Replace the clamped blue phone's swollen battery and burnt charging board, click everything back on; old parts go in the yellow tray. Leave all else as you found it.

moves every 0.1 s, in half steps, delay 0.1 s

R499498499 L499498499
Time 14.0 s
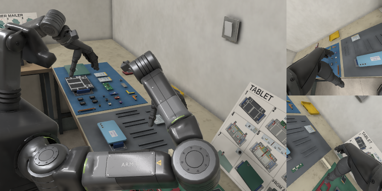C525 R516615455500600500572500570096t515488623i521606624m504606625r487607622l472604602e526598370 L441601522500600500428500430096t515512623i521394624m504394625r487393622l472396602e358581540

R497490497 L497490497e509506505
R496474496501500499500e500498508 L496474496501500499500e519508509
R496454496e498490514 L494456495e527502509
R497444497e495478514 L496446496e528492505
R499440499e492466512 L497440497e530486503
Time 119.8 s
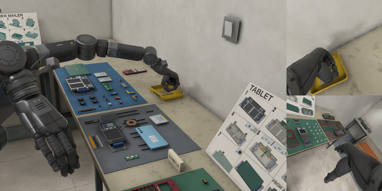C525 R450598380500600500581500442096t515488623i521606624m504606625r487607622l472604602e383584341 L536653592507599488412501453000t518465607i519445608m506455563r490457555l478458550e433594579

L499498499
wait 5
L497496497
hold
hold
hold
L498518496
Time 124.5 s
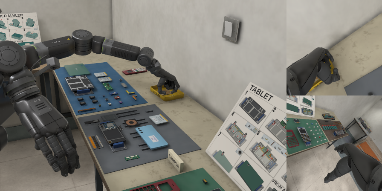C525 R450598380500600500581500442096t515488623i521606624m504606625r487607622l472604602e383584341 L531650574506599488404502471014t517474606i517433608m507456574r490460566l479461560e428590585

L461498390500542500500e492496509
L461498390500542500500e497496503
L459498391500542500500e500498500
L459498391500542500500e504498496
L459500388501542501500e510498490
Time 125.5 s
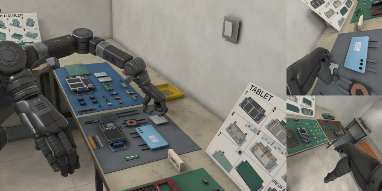C525 R450598380500600500581500442096t515488623i521606624m504606625r487607622l472604602e383584341 L511651519497599490409502542014t517474606i517433607m507456574r490460566l479461560e430587583

L459498391500542500500e531498461
L459498391500542500500
L461498390501542499500
L459500391503542500500
L459498391501542501500
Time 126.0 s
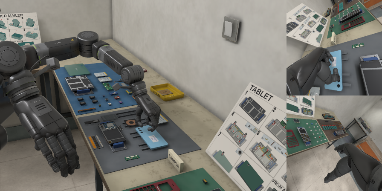C525 R450599380500600500581500442096t515488623i521606624m504606625r487607622l472604602e383583341 L502651492494600493430501572014t517474606i517433607m507456574r490460566l479461560e437588573

L461502392500542500500e536510435
L462508397500540500500
L464518406500538500500
L474530434500528500500
L486536465500518500500
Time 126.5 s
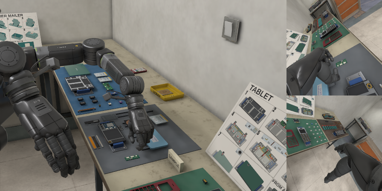C525 R450599380500600500581500442096t515488623i521606624m504606625r487607622l472604602e383584341 L492654466492600497459500591014t517474606i517433607m507456574r490460566l479461560e446592557

L494524492
L497510500
hold
hold
hold
hold
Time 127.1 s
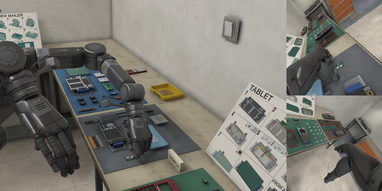C525 R450599380500600500581500442096t515488623i521606624m504606625r487607622l472604602e383584341 L492658464492600497463500593014t517474606i517433607m507456574r490460566l479461560e448596553

hold
hold
hold
L499498504
L500498506
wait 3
L497512503
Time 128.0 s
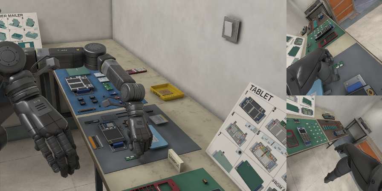C525 R450599380500600500581500442096t515488623i521606624m504606625r487607622l472604602e383584341 L492658464492600497463500593014t517474606i517433607m507456574r490460566l479461560e448596553

L497524506
L497526506e500510500
L500516503499500499500e501504499
L499506501
L499502501
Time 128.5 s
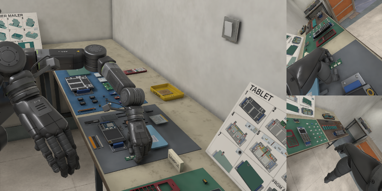C525 R450599380500600500581500442096t515488623i521606624m504606625r487607622l472604602e383584341 L492663464492600497463500593014t517474606i517433607m507456574r490460566l479461560e448598553

hold
Lt500499501i500500501
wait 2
Li500499501
Lt500494500i500505500
Lt500490500
Lt500493500
Lt500498500i501505500
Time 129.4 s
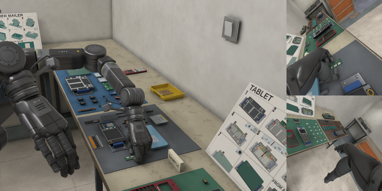C525 R450599380500600500581500442096t515488623i521606624m504606625r487607622l472604602e383584341 L492663464492600497463500593009t517470606i518436608m507456574r490460566l479461560e448598553

Li501505500
Lt500503499i500501499
Lt500500498i500503498m500500499r500500498l500500498
Lt500496497i500504497m500500497r500500497
L496500504i501504498l501500497
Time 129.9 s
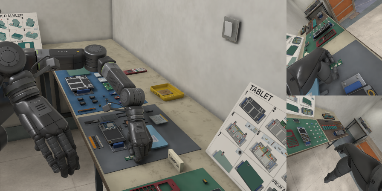C525 R451599380500600500581501442096t515488623i521606624m504606625r487607622l472604602e383584341 L492663464492600497463500593007t518469605i518439607m507456574r490460566l479461559e448598553

L497498503t500494498i501506498m500500497r500500497
L497496503i501507498m500500497r500500497l501499498
L499492501i501508498m500500497l500500498
L499490501m500500497r500500497l500500498
L499486501
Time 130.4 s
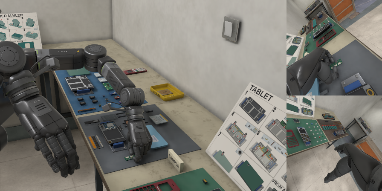C525 R450599380500600500581500442096t515488623i521606624m504606625r487607622l472604602e383584341 L492663464492600497463500593005t518468606i518439608m507456569r490460561l479460556e448598553

L497484503t500495498m500500497r500500497l500499498
L497480503
L499482501i502507496m500500497r499499498l500499498
hold
hold
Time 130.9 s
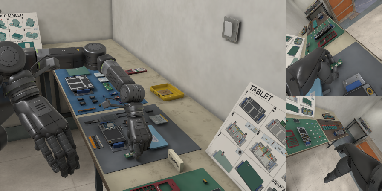C525 R450599380500600500581500442096t515488623i521606624m504606625r487607622l472604602e383584341 L492659465492600497463500593005t518468606i518439608m507456565r490460558l479459553e447596554

Li501507496m500499499r500499499l500499499
hold
L497494503
L492478509r500498499
L487460520499500499500
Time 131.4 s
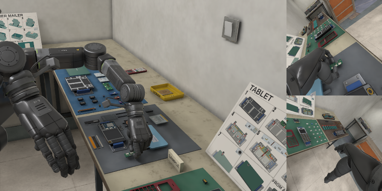C525 R450599380500600500581500442096t515488623i521606624m504606625r487607622l472604602e383584341 L492659465492600497463500593006t518468606i519439608m507455563r490458556l478458551e447596554

L470456543496500499500
L454468570493500499500e463484581
L445484583493502499500e452492592
L448500580493502499500e449502587
L461518557
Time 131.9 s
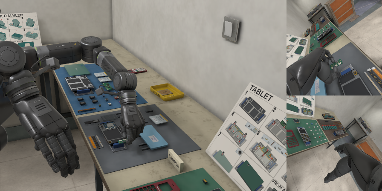C525 R450598380500600500581500442096t515488623i521606624m504606625r487607622l472604602e383584341 L484651476494600493464504593006t518468606i519439608m507455563r490457556l478458551e441592568

L478526532
L491520513499500501500
L496508504
hold
hold
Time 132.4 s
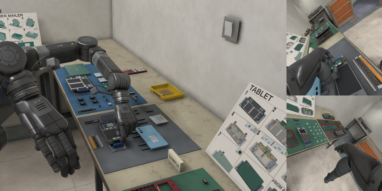C525 R451599380500600500581501442096t515488623i521606624m504606625r487607622l472604602e383584341 L479656484493599491464506593006t518468606i519439608m507455563r490457556l478458551e435595577

hold
hold
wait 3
L499504499501496499500
L499510499501494499500
L497510500
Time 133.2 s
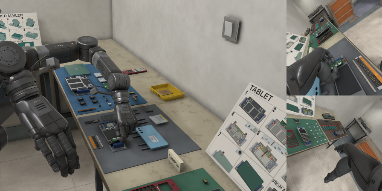C525 R450599380500600500581500442096t515488623i521606624m504606625r487607622l472604602e383584341 L479656484494599491463506593006t518468606i519439608m507455563r490457556l478458551e435595577

L499504501499498499500
hold
L500498500500498500500
hold
hold
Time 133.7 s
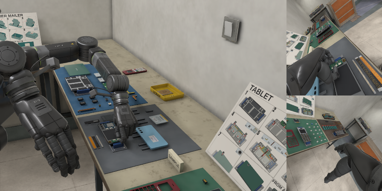C525 R450599380500600500581500442096t515488623i521606624m504606625r487607622l472604602e383584341 L479657484494599491461506592006t518468607i519439608m507455563r490457556l478458551e435595577

hold
Lt500497499i501504498
Lt499500500i500501500
Lt500501500i500499500
L499500501t500502500i500498500
Lt500503500i499497500
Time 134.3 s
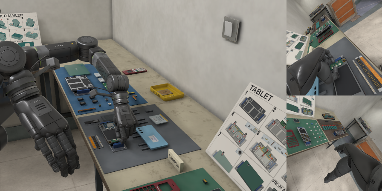C525 R450599380500600500581500442096t515488623i521606624m504606625r487607622l472604602e383584341 L479657484494599491461506592007t518469607i519439608m507455563r490457556l478458551e435595577

Lt500504500i499496500
Lt499507500i499494500m500501504r500502504l501502502
Lt499507500m500501506r500501503l500501503
Lm500500506r500502507l501502505
Lm500500506r500500504l500501504
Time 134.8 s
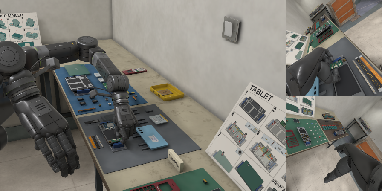C525 R450599380500600500581500442096t515488623i521606624m504606625r487607622l472604602e383584341 L479658484494599491461506592017t517477606i518432608m507456567r490458559l478459554e435595577

Lt499499501m500500505r500500504
Lt499498500m500501504r500500502l500500502
L499496501t499498500r500500502
L499494501r500500502l500500502
L499490501t500499500
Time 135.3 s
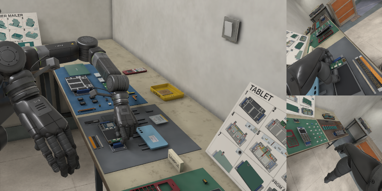C525 R450599380500600500581500442096t515488623i521606624m504606625r487607622l472604602e383584341 L479657484494599491461506592016t516476606i518432608m507457574r490459564l478460558e435595577

L497486500r500501501
L497488500t501499500l501500501
Lr500501501
hold
hold
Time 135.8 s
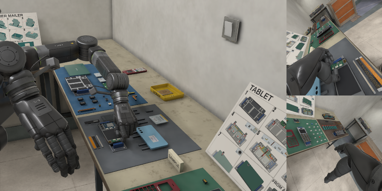C525 R450599380500600500581500442096t515488623i521606624m504606625r487607622l472604602e383584341 L479656484494599491461506592015t517475606i518432608m507457574r490460566l479461560e435594577

hold
hold
hold
L499496501
L499494501
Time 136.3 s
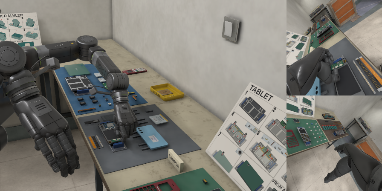C525 R450599380500600500581500442096t515488623i521606624m504606625r487607622l472604602e383584341 L479656484494599491461506592015t517474606i518432608m507457574r490460566l479461560e435594577

hold
hold
hold
L497498500500484500500
L497498500501466501500
L496498502501452501500
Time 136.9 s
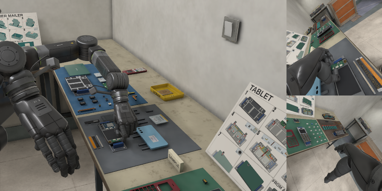C525 R451599380500600500581500442096t515488623i521606624m504606625r487607622l472604602e383584341 L479655484494599491458506590015t517474606i518432608m507457574r490460566l479461560e435593577

L494500503501444501500e497496503
L493500502501434501500
L494500500501428501500
L497498500503424500500
L497498500503424500500
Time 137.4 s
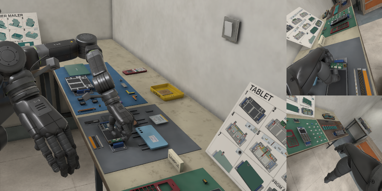C525 R450598380500600500581500442096t515488623i521606624m504606625r487607622l472604602e383584341 L478656484498600491420504560015t517474606i518432608m507457574r490460566l479461560e435592577

L496496499501426501500
L496498499501428501500
L494498500501436501500e531500447
L496500502501448501500
L496502502501468501500
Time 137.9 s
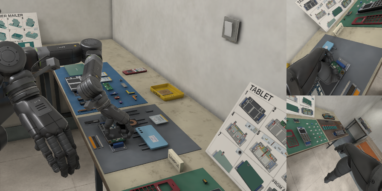C525 R451599380500600500581500442096t515488623i521606624m504606625r487607622l472604602e383584341 L477655484502600492400502502015t517474606i518432608m507457574r490460566l479461560e442595566

L497508500501486501500
L499510501
hold
L497502503500496500500i499499500
L497502503500490500500
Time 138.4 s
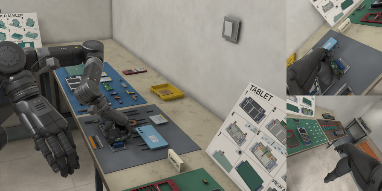C525 R450599380500600500581500442096t515488623i521606624m504606625r487607622l472604602e383584341 L477657484503600493401502488015t517474606i518432607m507457574r490460566l479461560e444596562

L496500502500486500500
L497500500500486500500
L497500500500488500500t500501501
hold
L499498501
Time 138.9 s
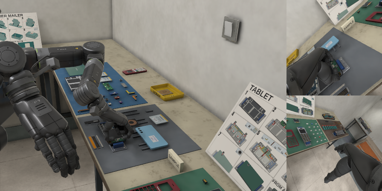C525 R451599380500600500581500442096t515488623i521606624m504606625r487607622l472604602e383584341 L477657484503600494403502478015t517474606i517431607m507457574r490460566l479461560e445596559

L499496501
L499490501
L499484501t500501500
L499482501
hold
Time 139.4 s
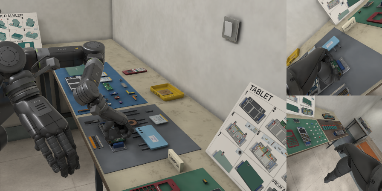C525 R451599380500600500581500442096t515488623i521606624m504606625r487607622l472604602e383584341 L477656484503600494403502477016t517475607i517431608m507457574r490460566l479461560e445596559

L499492501
hold
hold
hold
L497504503
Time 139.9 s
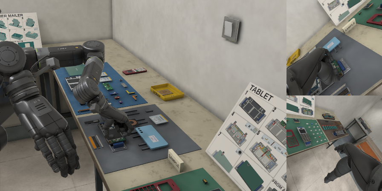C525 R450599380500600500581500442096t515488623i521606624m504606625r487607622l472604602e383584341 L477654484503600494403502477016t517475606i517431608m507457574r490460566l479461560e445595559

L496510504t500499500
L496512504
L497512503e500500500
L497514503
L496514502
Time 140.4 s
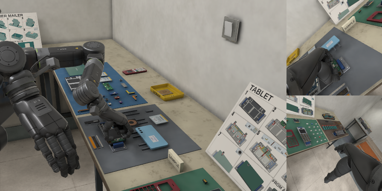C525 R450599380500600500581500442096t515488623i521606624m504606625r487607622l472604602e383584341 L477657484503600494403502477015t517474606i517431608m507457574r490460566l479461560e445596560

L496518502
L496520502i500501501
L496520502t500501501
L496518502t500499501i500501500
L496510502t501497500i501504499m500500498r500500498l500500498
L499500501t501494500i501506499m500500497r500500497
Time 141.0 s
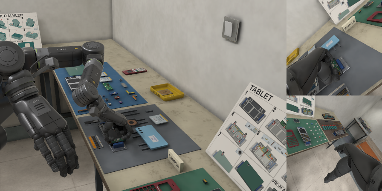C525 R450598380500600500581500442096t515488623i521606624m504606625r487607622l472604602e383584341 L477658484504600493403503477015t517474605i517431607m507457574r490460566l479461560e445596559

L500488503m500500497l501500497
L503474503m500500497r500500497
L500464503t500505502i499496502m500500503r500500502l500500502
L499462501i499495502r500500502l500500502
L497464503
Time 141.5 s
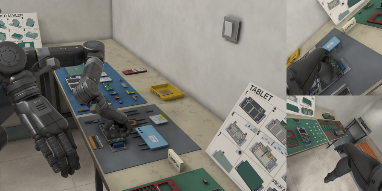C525 R451599380500600500581501442096t515488623i521606624m504606625r487607622l472604602e383584341 L477654484503600494403502477008t518469605i518436606m507457570r490460563l479461557e445595560

L497468503t500502500r500500501l500500501e499478499
L499478501
hold
hold
hold
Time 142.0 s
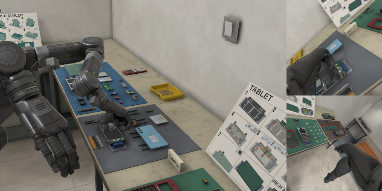C525 R450599380500600500581500442096t515488623i521606624m504606625r487607622l472604602e383584341 L477648484503600494403502477015t517474606i517432608m507457574r490460566l479461560e445591560

Lt500501501i500499502
Lt500506509i498491511
Lt501515516i497478517
Lt499527516i498470513
Lt498529508i500477505
Lt498521501
Li501494499
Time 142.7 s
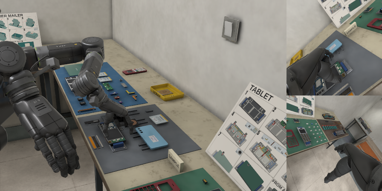C525 R450599380500600500581500442096t515488623i521606624m504606625r487607622l472604602e383584341 L477648484503600494403502477057t517501625i514400625m507457574r490460566l479461560e445591560

Lt499505499
hold
hold
hold
L512494519500510500500t500490501i500505501
L528492537499524501500t500489501i500510501
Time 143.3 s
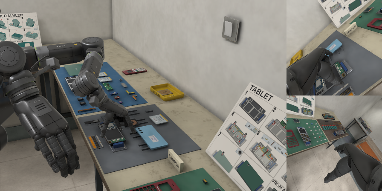C525 R450599380500600500581500442096t515488623i521606624m504606625r487607622l472604602e383584341 L477648484503600494403502477071t515512623i515395624m507457574r490460566l479461560e445591560

L547494558497542503500t500488501i500512501
L561498573494560503500t500488500i500514500
L568498583494570503500t500497500i500504500
L568498585494570503500t500489500i500510501m500500499r500500499l500500499e444492568
L565498580494566503500t500496500i500504500m499500500r500500501l500501500
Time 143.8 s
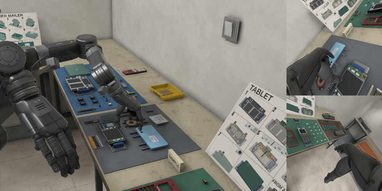C525 R450598380500600500581500442096t515488623i521606624m504606625r487607622l472604602e383584341 L488648498497600491401499515046t515495624i515412625m507457574r490460566l479461560e434592579

L562496571493560502500t500494500i500507500r499500500l500500499
L555498565496556502500t500501500i500499500m500500501l500500501
L553496563497554500500t499500500i500499500
L555496562496556502500t500501500e520538478
L552498559496556502500e533546462
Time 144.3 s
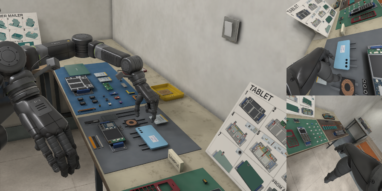C525 R451599380500600500581500442096t515488623i521606624m504606625r487607622l472604602e383583341 L504647515490599491421498562039t515491625i515416626m506457574r490460566l478461560e429594584

L549500559496554502500
L544498555497548500500
L537500545497536500500
L524504530499522499500
L512502517500510500500
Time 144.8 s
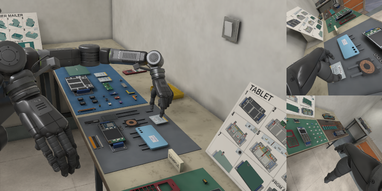C525 R451598380500600500581500442096t515488623i521606624m504606625r487607622l472604602e383584341 L516648529485598492453500588040t515491625i515416625m506457574r490460566l478461560e439601571

hold
hold
hold
hold
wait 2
L499516501
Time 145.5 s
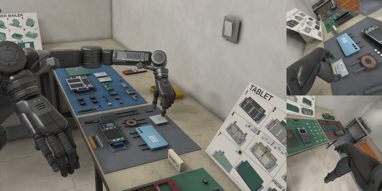C525 R450598380500600500581500442096t515488623i521606624m504606625r487607622l472604602e383584341 L517648531484598493457500590040t515491625i515416625m506457574r490460566l478461560e441601567

L500534503
L500538503500502500500
L499526501
L497516500
L497510500
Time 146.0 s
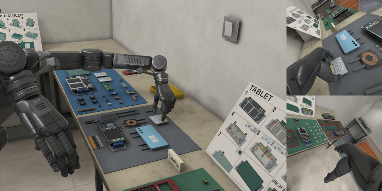C525 R451599380500600500581500442096t515488623i521606624m504606625r487607622l472604602e383584341 L518655531484598493458500591040t515491625i515416625m506457574r490460566l478461560e442604566

L497504500
L499502499
hold
hold
Lt500499500
